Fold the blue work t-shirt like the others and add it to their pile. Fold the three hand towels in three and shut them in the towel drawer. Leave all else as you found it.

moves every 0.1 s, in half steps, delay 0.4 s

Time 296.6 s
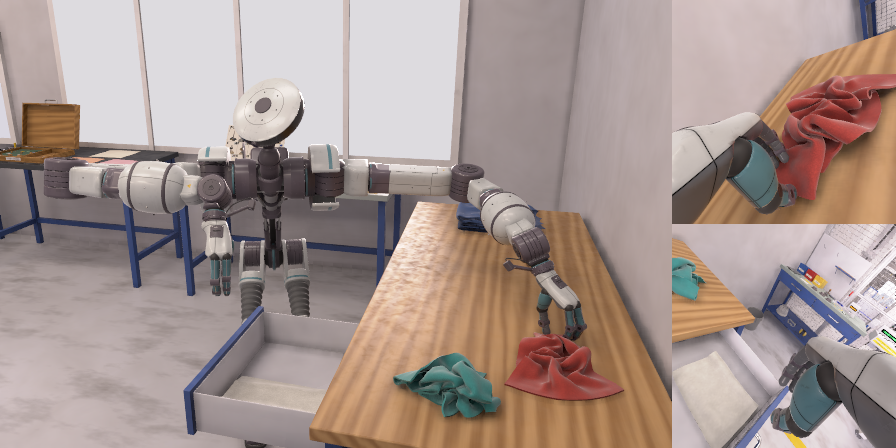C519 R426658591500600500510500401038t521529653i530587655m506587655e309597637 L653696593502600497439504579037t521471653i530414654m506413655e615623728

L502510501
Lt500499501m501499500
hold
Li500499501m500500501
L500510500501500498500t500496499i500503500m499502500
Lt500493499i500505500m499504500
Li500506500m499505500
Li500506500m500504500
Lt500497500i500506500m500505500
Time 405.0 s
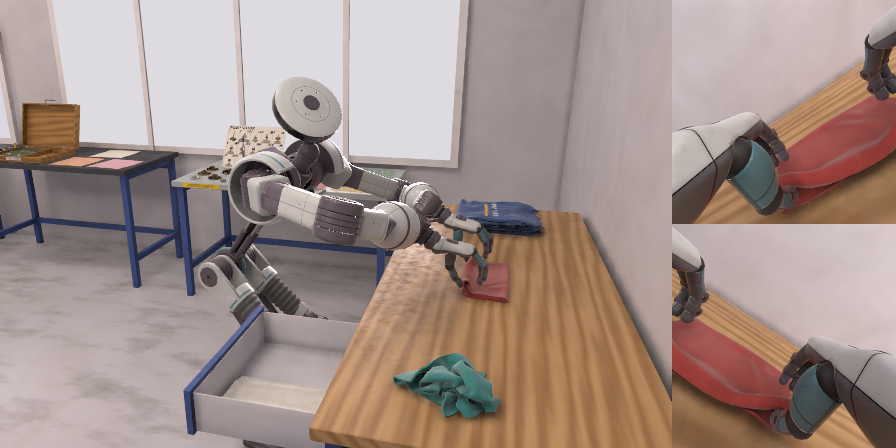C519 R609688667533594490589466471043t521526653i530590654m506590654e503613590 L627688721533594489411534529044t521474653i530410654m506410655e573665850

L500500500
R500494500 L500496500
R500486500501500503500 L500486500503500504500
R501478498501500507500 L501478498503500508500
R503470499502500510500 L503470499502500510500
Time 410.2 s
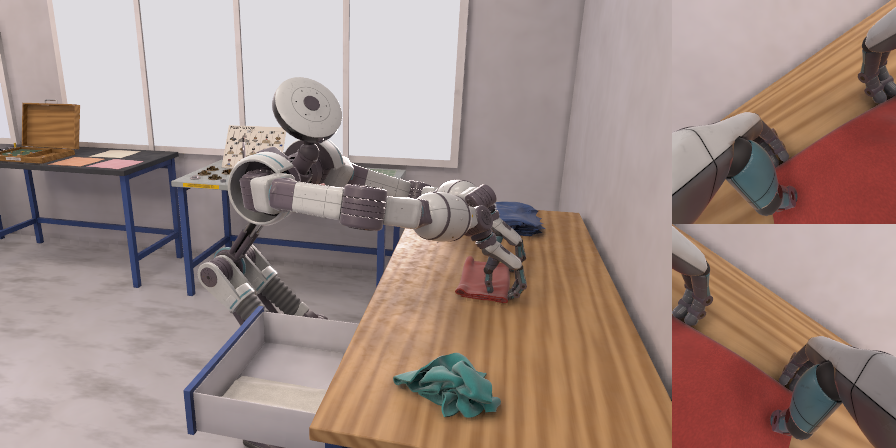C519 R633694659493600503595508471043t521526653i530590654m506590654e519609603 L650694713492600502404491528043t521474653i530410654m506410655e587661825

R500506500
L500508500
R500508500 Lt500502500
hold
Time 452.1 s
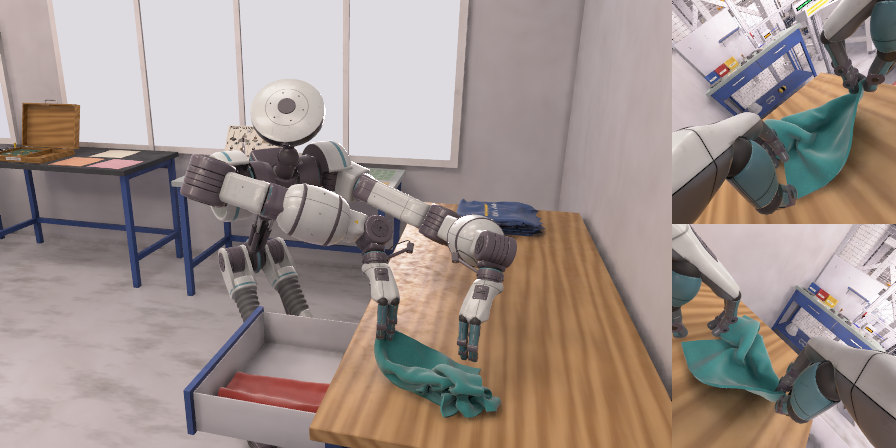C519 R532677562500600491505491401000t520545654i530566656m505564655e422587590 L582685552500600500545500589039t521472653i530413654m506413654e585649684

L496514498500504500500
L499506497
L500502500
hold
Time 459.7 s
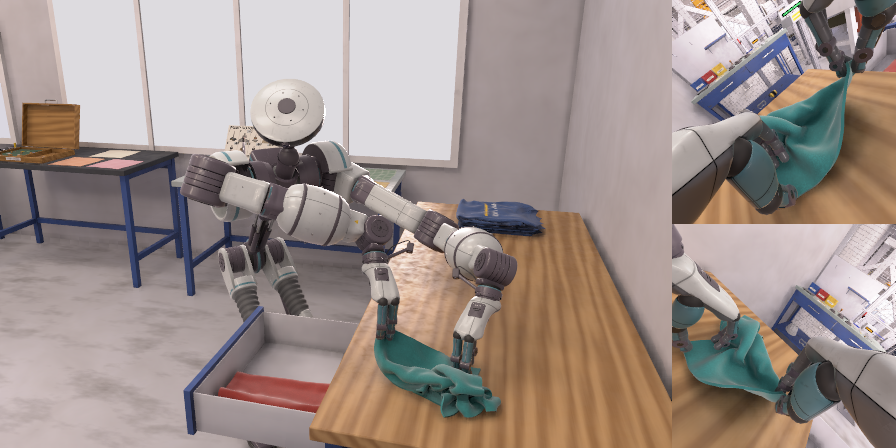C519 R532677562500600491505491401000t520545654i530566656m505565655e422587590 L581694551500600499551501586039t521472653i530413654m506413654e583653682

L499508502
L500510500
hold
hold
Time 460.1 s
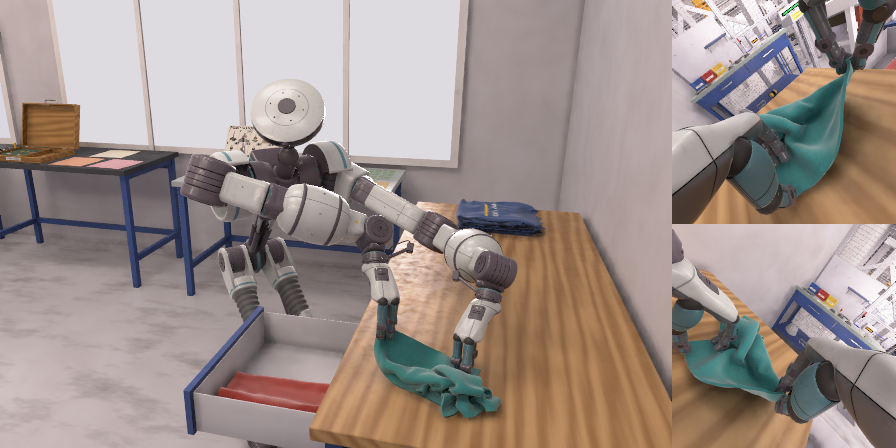C519 R532677562500600491505491401000t520545654i530566656m505565655e422587590 L581695550500600499551501586039t521472653i530413654m506413654e582653682

Lt501496500i500502500
L500510500t501493499i500504499m500502500
Lt501492499i500504499
Lt500495499
Lt500499500i500501500
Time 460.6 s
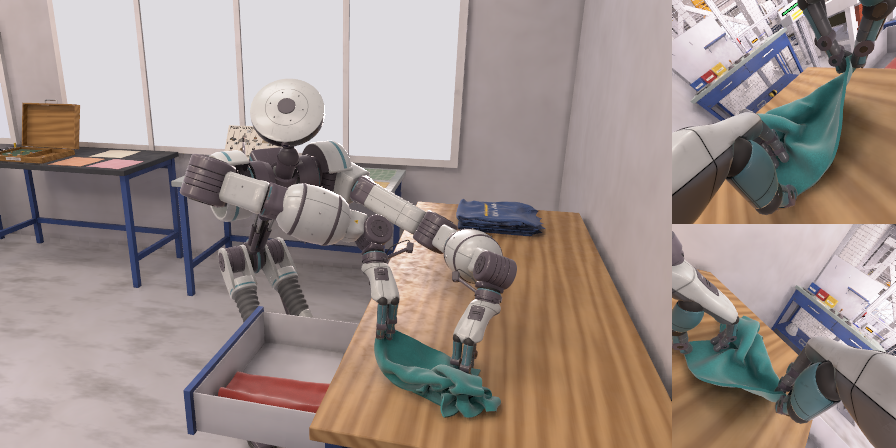C519 R532677562500600491505491401000t520545654i530566656m505565655e422587590 L581695551500600499551501586038t521472653i530413654m506413654e582653682

L502510501t500501500
Lt500502501i500499501
hold
hold
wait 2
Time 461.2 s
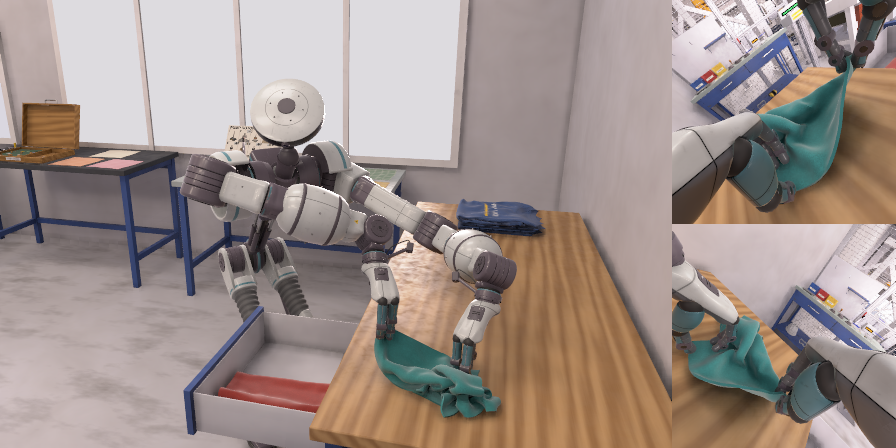C519 R532677562500600491505491401000t520545654i530566656m505565655e421587590 L581696550500600499551501586030t522466653i530416654m506415654e582654682

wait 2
Lt500497499i500503499m500503500
Lt501486497i500510498m500506499
Lt502474492i500518495m500510497
Lt503471490i500519494m500510497
Lt502479492i500514495m500509498
Li500513495
L500508500t502483493i499515495m501506499
Lt502482493i499516495m501506499
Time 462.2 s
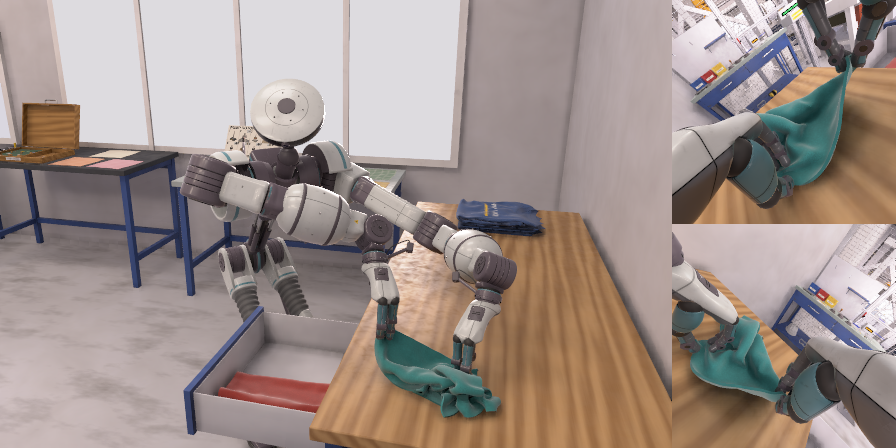C519 R532677562500600491505491401000t520545654i530566656m505565655e422587590 L581696551500600499551501586003t523449649i530428652m506423651e582654682

L500510500t502481492i499517494m500506498
Lt502480491i500518494m500507498
Lt502479491
Li500518493m500507498
L502510501t502477491i499519493m500507498
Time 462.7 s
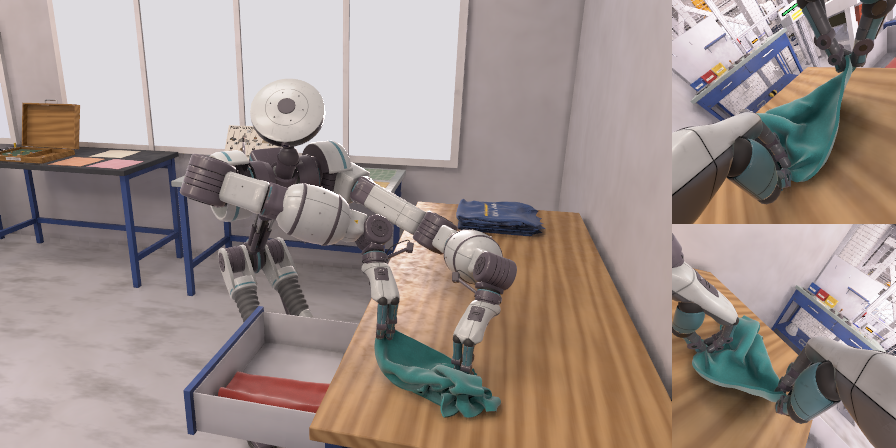C519 R532677562500600491505491401000t520545654i530565656m505565655e422587590 L581696551500600499551501586000t523448649i529429653m506429652e582654682

Lt502477490
Lt502476489i499520492m501507497
Lt502475489i499521492m501508497
hold
Li500521491
L503510499t503473488i501522491m500508497
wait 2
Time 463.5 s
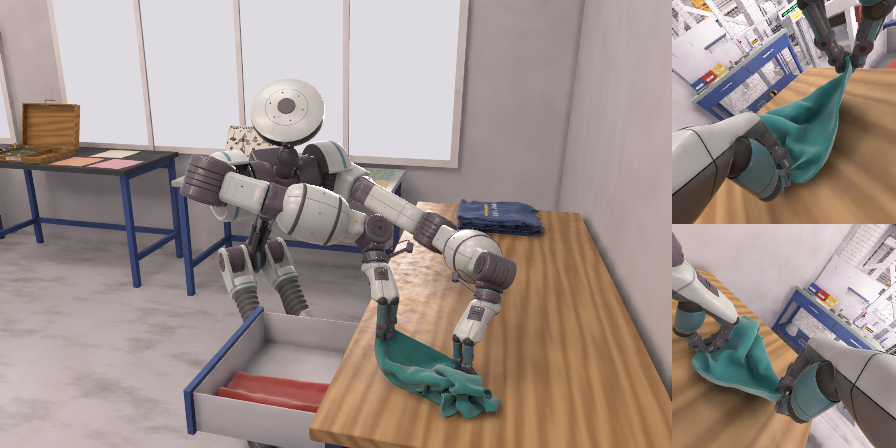C519 R532677562500600491505491401000t520545654i530565656m505565655e421587590 L580696551500600499551501586000t522448650i528430654m506432652e582654682

Lt504472487m501508496
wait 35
R501500498 L504504502500498500500
R501496498 L505494503499498502500
R500488496498502499500 L506482501498496504500i503523490
R498482495 L504468500498494504500
R494476493497502501500 L505454503496492503500m501508496
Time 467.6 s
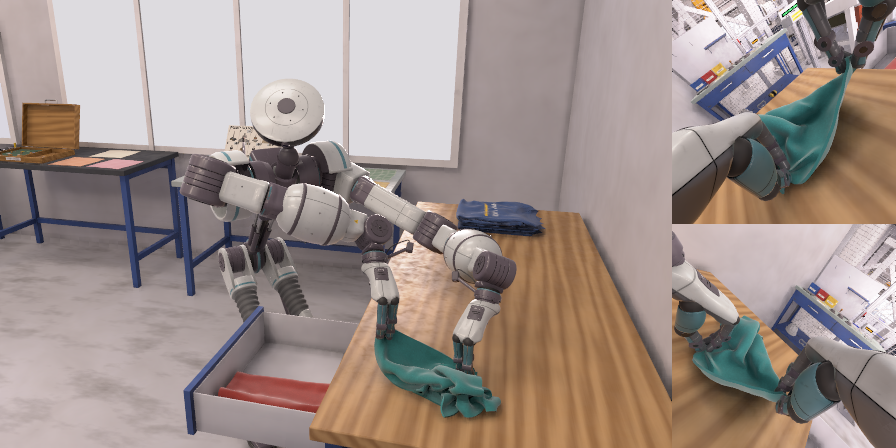C519 R532677562500600491505491401000t519545654i530565656m505565655e421587590 L580695550500600499551501586000t521448651i526430654m505433653e582654682

R493470490497504501500 L506446505495488502500
R493466490e493480506 L508444506492484503500
R493466490497502501500 L508446506492484503500
R493468490497502501500 L509452509492486503500
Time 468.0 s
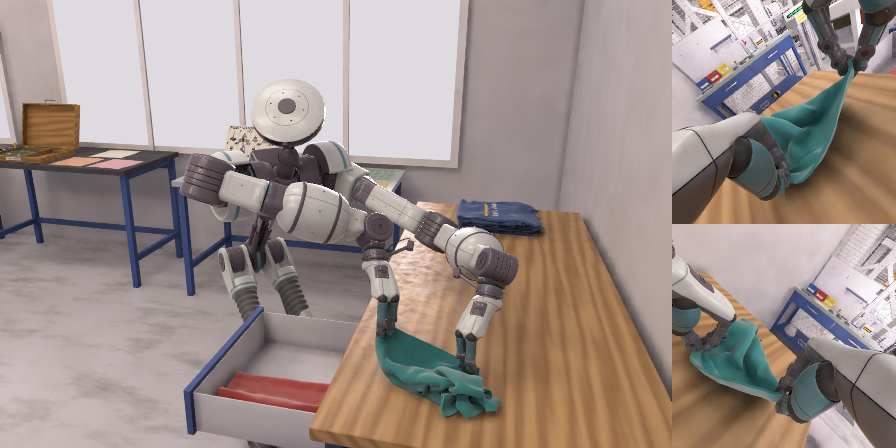C519 R532674561501599490504490401000t519545654i530565656m505565655e421586590 L581692551498600498548503587000t520448651i525430654m505434653e583653683

R493470490497502501500 L507456508494488504500e520488523
R493472492498502499500 L508466506495490502500
R494476493498502499500 L506472505495492502500
R494484493 L505482504496494503500
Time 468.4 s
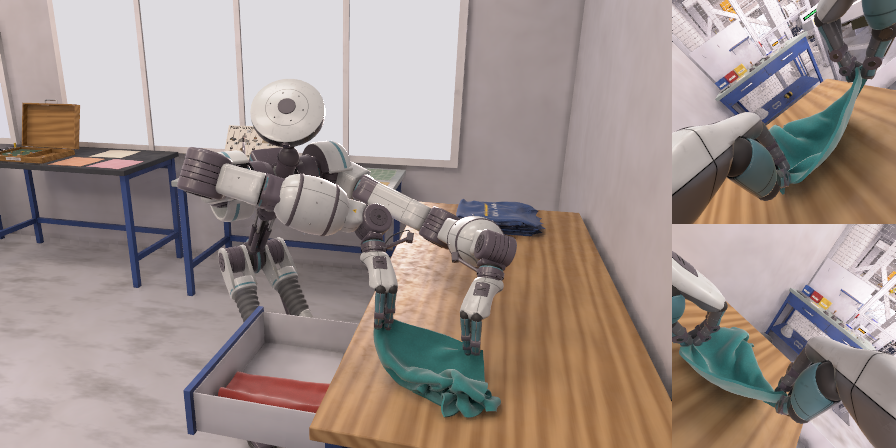C519 R530666559500599488502488401000t519545654i530565656m505565655e419582591 L583678552497600492538509592000t520448651i525430654m505433653e589651689

R497490496 L504486502499494502500
R499494497 L504494502
hold
R500500500
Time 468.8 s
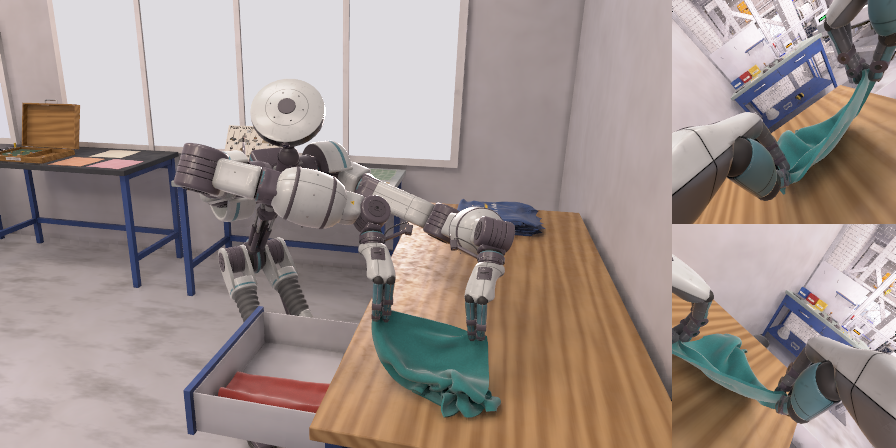C519 R529661557500599486501486401000t519545654i530565656m505565655e417580592 L584671553496599487531513594000t520448651i525430654m505433653e592649692

hold
hold
hold
hold
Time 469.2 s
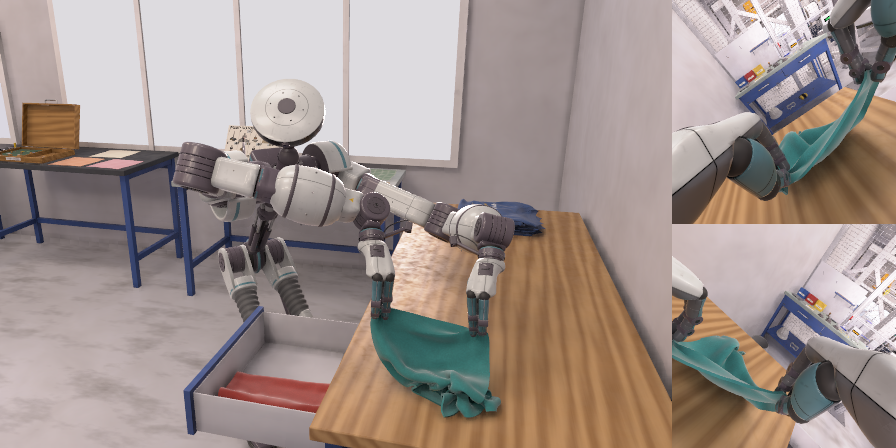C519 R529660556500599486501486401000t519545654i530565656m505565655e417580592 L585670553496599487529513595000t520448651i525430654m506435652e592649693

hold
R501492498498500499500 L500490500498496499500
R500482496496498500500e497484505 L501478503496494500500
R500470496496498500500 L501464507496490500500
R500460496494498499500 L500456509494486499500
R499454493491496500500 L501444512491482500500
R500446491491494500500 L503438512490478502500
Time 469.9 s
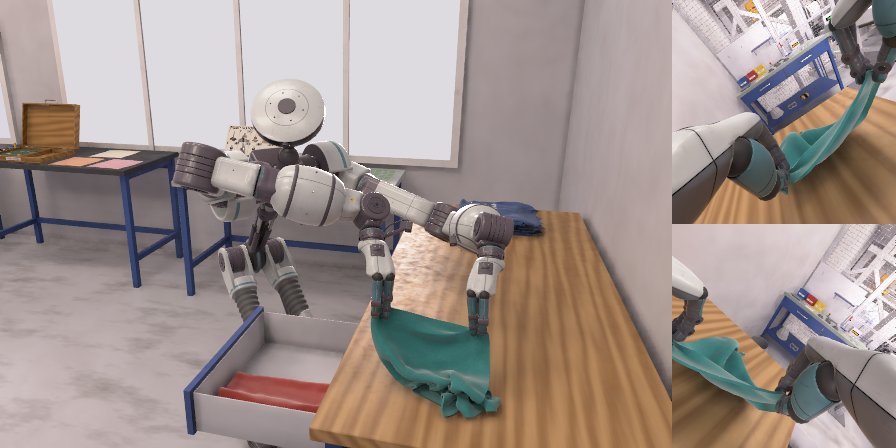C519 R529658556500599485501485401000t519545654i530565656m505565655e417579592 L585667553496599486526515595000t520448651i525430654m506435652e593648694

R503442495491494500500e484496501 L502434514490476502500e520478527
R502442496489496499500e486502498 L503434517491476500500
R499446497489496499500e488490503 L502434519489478499500
R499444497490494498500e487478509 L503438521489478499500
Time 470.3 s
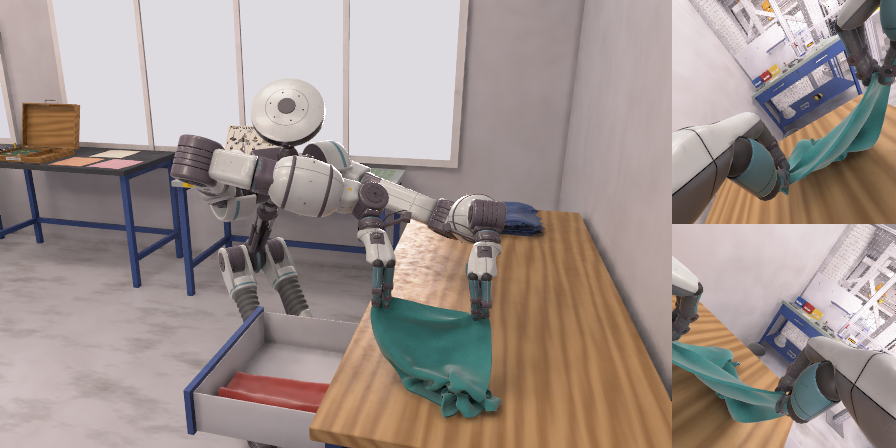C519 R529648554501598480504480402000t519545654i530565656m505565655e414575593 L586656555498598480513520597000t520448651i525430654m506437651e596646698

R501444503492492498500e482488505 L503438521491480500500
R500442504492490498500e478508496 L502438523492484498500
R498442504490490498500e475504497 L500438524492486498500
R497442505492488498500e475494502 L498440528492488498500
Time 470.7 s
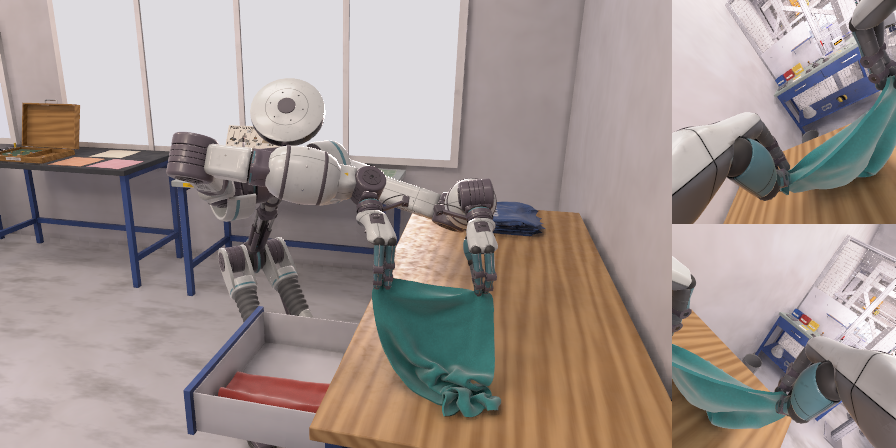C519 R529637553502596473507473404000t519546654i530565656m505565655e412574594 L586643558501596473498527596000t519448651i525430654m506437651e600642702

R499438511492488498500e477504498 L498438532492488498500
R499438515492488498500e478510496 L496438538493486497500
R499442517492486498500e477496502 L493440539493488497500
R499440517490486498500t506539483e480502500 L493442539492488498500
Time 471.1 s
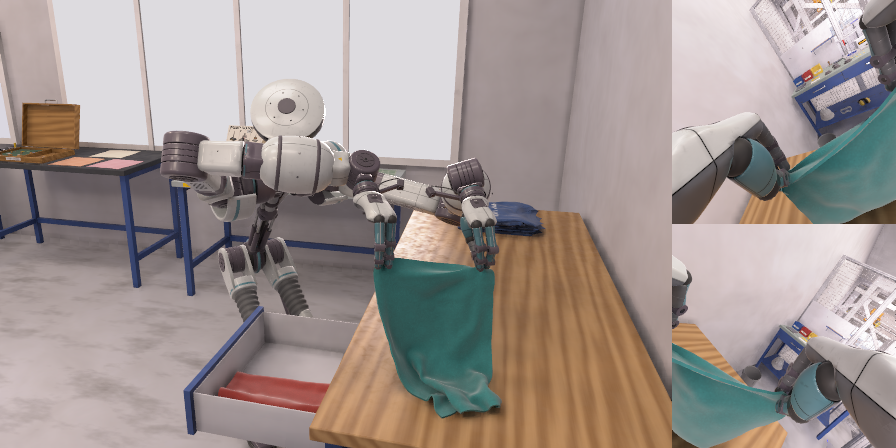C519 R529622554506594466515466407000t519546654i530566656m505565655e406572594 L587628564506594466485534593000t519447651i525430654m506438651e603638707

R500442520490488498500e480512495 L491444542492488498500
R500446520493488497500 L490446544492488498500
R500448520493488497500 L490448544495488497500
R498450523492486498500e482502500 L490450544495486497500
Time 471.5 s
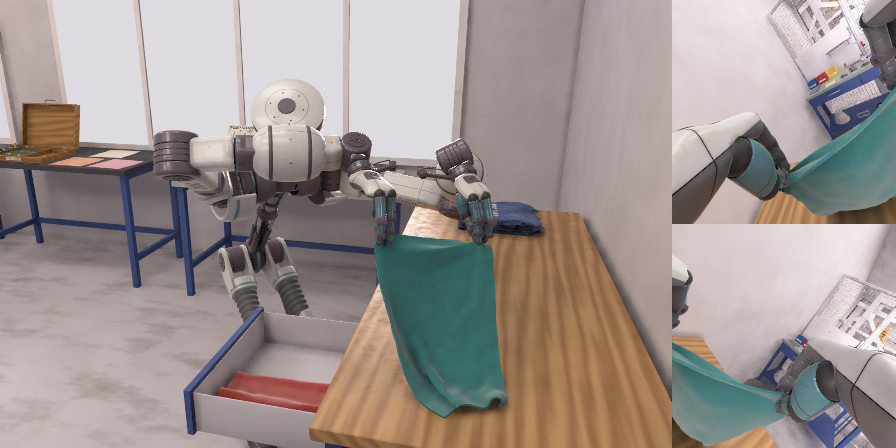C519 R529608557511591461523459412000t520546654i530566656m505565655e401573594 L586615573511591461477541588000t519447651i525430654m506438651e606634712

R498454523492486498500e483516494 L488454545492486498500
R497460521493488497500e486512496 L490458546493488497500
R499462522495490497500 L490460546495490497500
R497464525495490497500 L489462548496490498500
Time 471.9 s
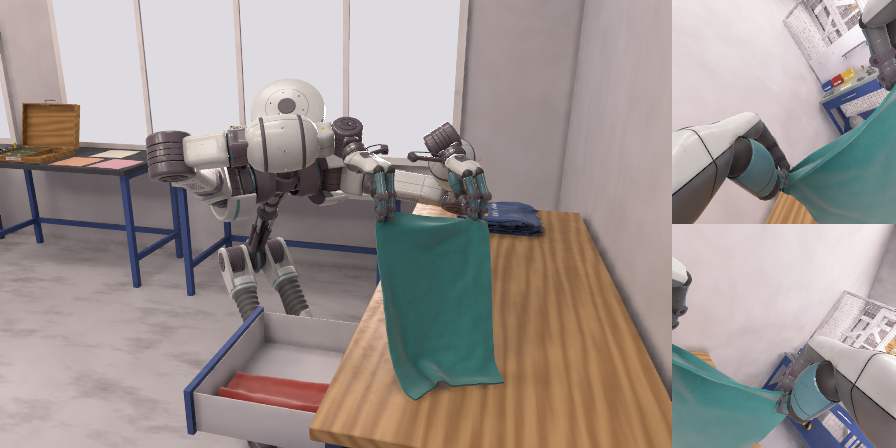C519 R529597562516589457531454417000t520546654i530566656m505565655e398574594 L584603582517589457469546583000t519447651i525430654m506438651e608630716

R495464529495490497500 L490462550497490496500
R495464531496490498500e487502500 L487462551497490496500
R495466535496490498500e492516494 L484464552497490496500
R495468535497490496500 L483466554497490496500
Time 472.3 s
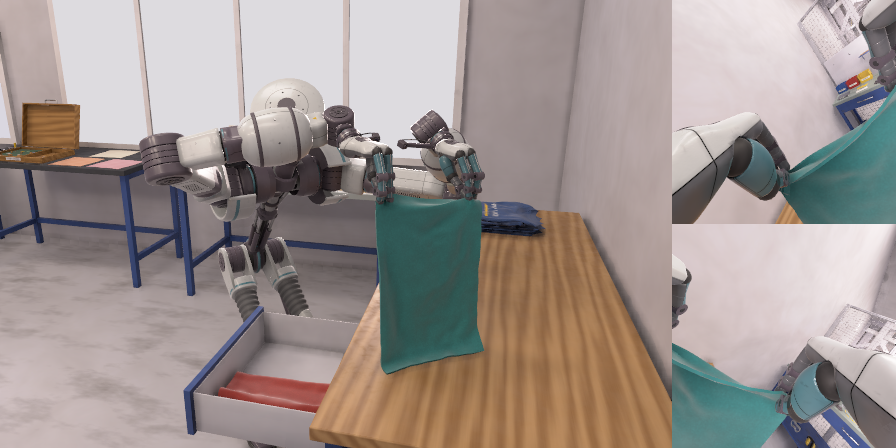C519 R529588567522586454537449422000t520546654i530566656m505565655e394574594 L582594592522586454463551578000t519447651i525431654m506438651e610627720

R494470537495490496500 L483466556496490498500
R494468541495490497500 L482466558496490498500e505472518
R492470545496490498500 L481470560497490496500
R491472547496488498500 L482472562497490496500
